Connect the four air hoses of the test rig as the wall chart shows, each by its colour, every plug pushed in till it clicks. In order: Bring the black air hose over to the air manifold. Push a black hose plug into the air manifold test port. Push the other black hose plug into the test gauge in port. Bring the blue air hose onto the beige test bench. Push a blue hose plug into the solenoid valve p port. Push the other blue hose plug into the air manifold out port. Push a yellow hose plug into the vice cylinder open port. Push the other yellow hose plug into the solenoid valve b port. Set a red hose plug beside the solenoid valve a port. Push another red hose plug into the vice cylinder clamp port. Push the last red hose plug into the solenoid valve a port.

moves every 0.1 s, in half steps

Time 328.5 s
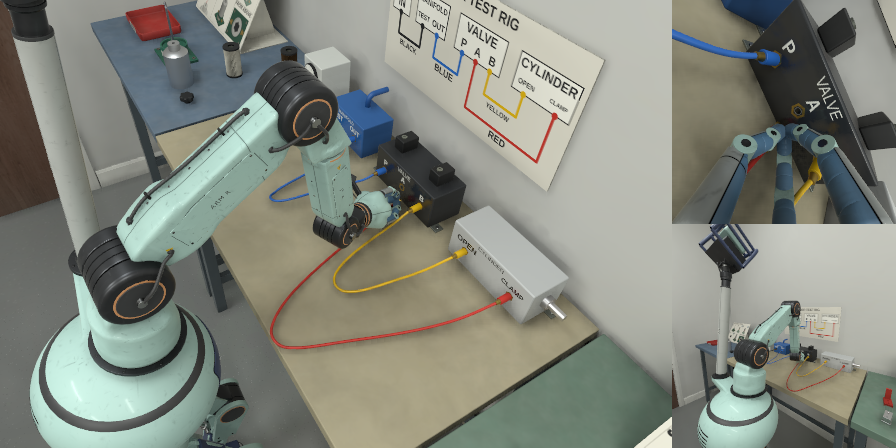C546 R539720482557539573581460458000t500494649i506505650m493505649e487611423

Rt500510495i490493493m510494494
Rt500514493i484489490m515491491
Rt500517491i481487487m518489488
Rm518489488
Rt500516491
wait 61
Rt500510493i487491490m512492491
Rt500496497i501499495m500499496
Rt500485498i513506498m489506498
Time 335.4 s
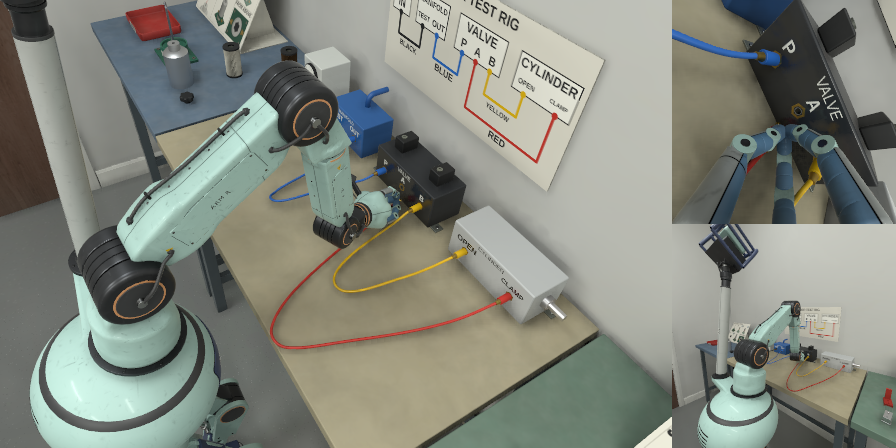C546 R539720482557539573581460458000t500494648i506504648m493504648e487611423

Rt500486500i514507499m486508499
Rt500487500i512507500m485509500
Rm488507500
Rm491505500
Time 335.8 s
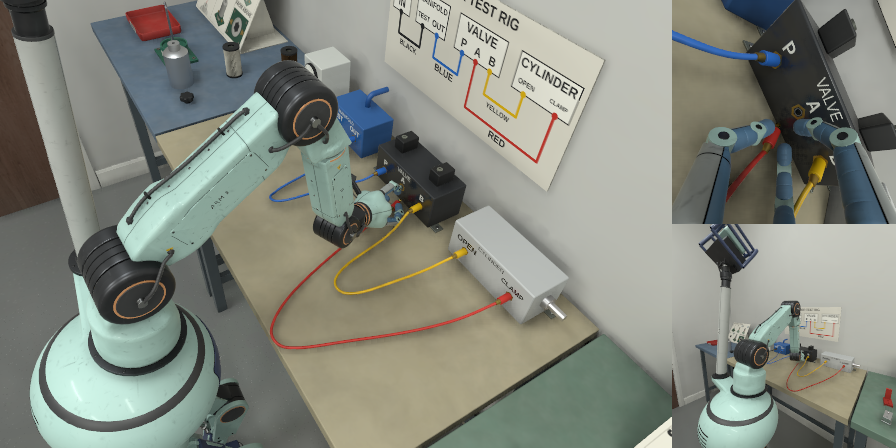C546 R539720483556539573582460458027t500478647i519511646m481511646e486611423

Rm493504500
R499500498498500501500
R501500497495500504500m496501501
R504500499490500508500m498501501
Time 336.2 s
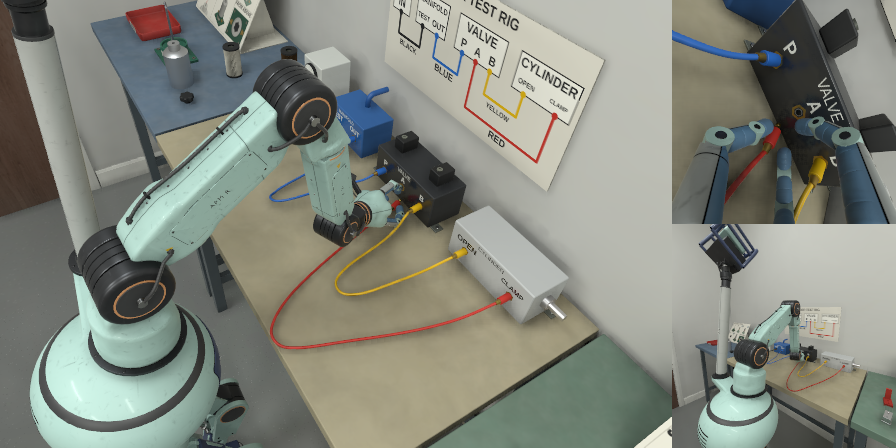C546 R539720483556540572582459459032t500478647i520512646m477514646e486610423

R504498501487500511500m499500501
R505498502483500512500m501500501
R505498502479500514500m502500501
R508498504479500514500m503500501
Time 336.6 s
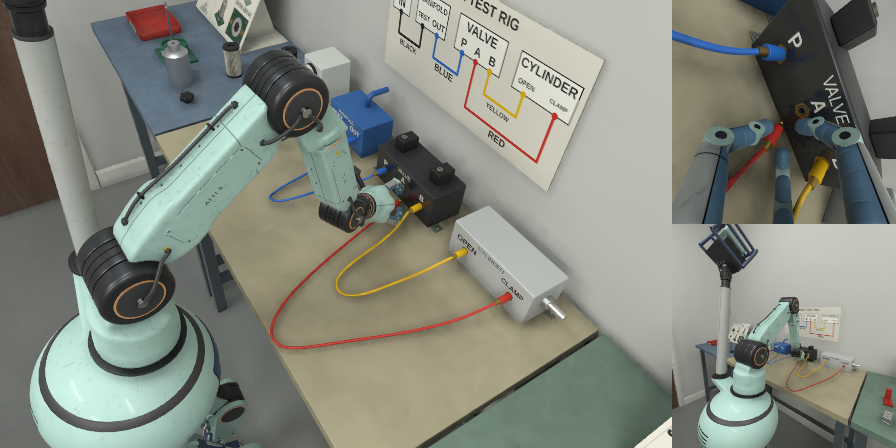C546 R540720482552554566585462464033t500478647i520512646m475512647e482605422

R508498504483500512500m504500500
R506498506486498509500m505501500
R506500504487498506500m506501499
R505506502m506502499
